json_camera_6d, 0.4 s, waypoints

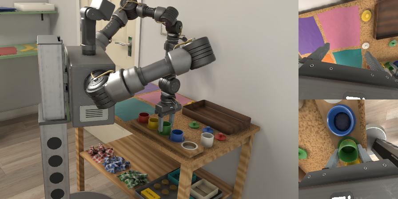R 76 127 1418, -6 93 36, -75 20 -64, 55. L 125 -212 1774, -6 93 36, 31 36 -88, 110. Base. Camera 687, 6 -93 -36
{"right": {"position": [0.076, 0.127, 1.418], "rotation": [0.664, 0.309, -0.681, -0.745, 0.202, -0.635], "gripper": 0.055}, "left": {"position": [0.125, -0.212, 1.774], "rotation": [0.949, -0.060, 0.308, 0.308, 0.364, -0.879], "gripper": 0.110}, "base": [0.000, 0.000, 0.000]}

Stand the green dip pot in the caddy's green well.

{"right": {"position": [0.076, 0.137, 1.422], "rotation": [0.664, 0.309, -0.681, -0.745, 0.203, -0.635], "gripper": 0.051}, "left": {"position": [0.125, -0.212, 1.774], "rotation": [0.949, -0.060, 0.308, 0.308, 0.365, -0.879], "gripper": 0.110}, "base": [0.000, 0.000, 0.000]}
